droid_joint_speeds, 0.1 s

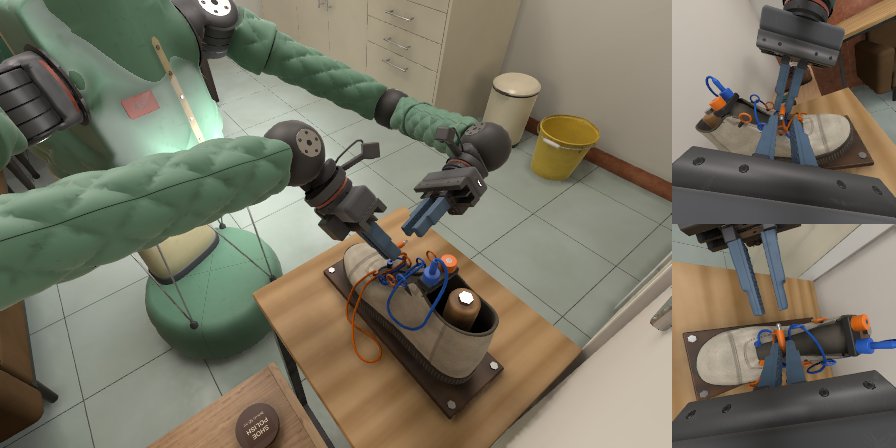R joints 109 41 -109 123 -126 64 17, 760 -60 134, 67 16 -72, 74 -27 62, 7. L joints 53 34 -45 99 -59 63 -94, 774 2 138, -16 -96 -22, -74 26 -62, 19. Torso joints 496. Camera 905 -391 582, -40 55 -73, 83 56 -4

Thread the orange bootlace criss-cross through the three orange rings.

[0.02, 0.24, -0.06, 0.17, -0.29, 0.07, -0.09, 1.00, 0.18, -0.03, -0.23, 0.24, -0.64, -0.41, 0.35, 0.83, 0.001]
